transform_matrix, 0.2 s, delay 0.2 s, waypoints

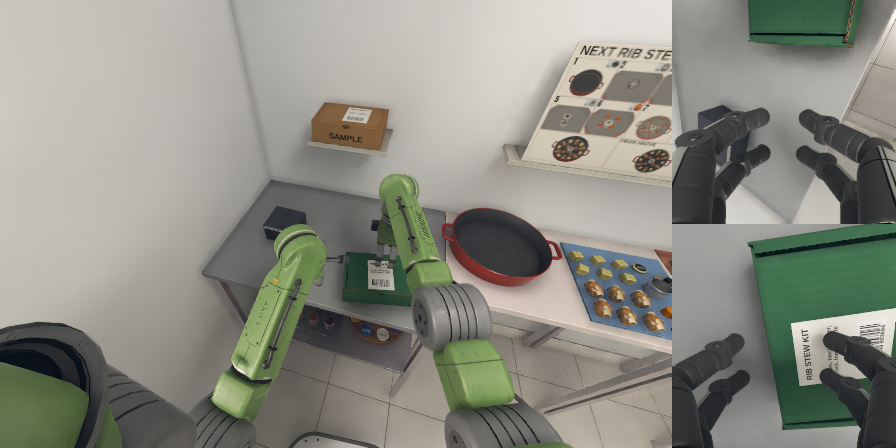R 631 -46 100, 3 1 -100, -100 1 -3, 66, tips 18 -41 147, 18 41 146, -18 41 147, -18 -40 147. L 509 145 163, 50 7 -87, -86 -11 -50, 24, tips 18 20 146, 18 -20 146, -18 -20 147, -18 19 146. Base. Camera 113 15 749, 68 12 -72, 18 -98 0
right matrix: -0.010 -0.999 0.031 0.631 -1.000 0.010 0.006 -0.046 -0.006 -0.030 -1.000 0.100; gripper: 0.066; thumb: 0.018 -0.041 0.147; index: 0.018 0.041 0.146; middle: -0.018 0.041 0.147; ring: -0.018 -0.040 0.147
left matrix: 0.131 -0.858 0.497 0.509 -0.991 -0.110 0.070 0.145 -0.005 -0.501 -0.865 0.163; gripper: 0.024; thumb: 0.018 0.020 0.146; index: 0.018 -0.020 0.146; middle: -0.018 -0.020 0.147; ring: -0.018 0.019 0.146
base: 0.000 0.000 0.000

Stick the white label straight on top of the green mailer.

right matrix: -0.101 -0.993 0.060 0.624 -0.995 0.102 0.007 -0.046 -0.013 -0.059 -0.998 0.097; index: 0.018 0.042 0.146; ring: -0.018 -0.041 0.147
left matrix: 0.131 -0.852 0.507 0.510 -0.991 -0.111 0.070 0.145 -0.003 -0.512 -0.859 0.162; middle: -0.018 -0.020 0.146; ring: -0.018 0.020 0.146
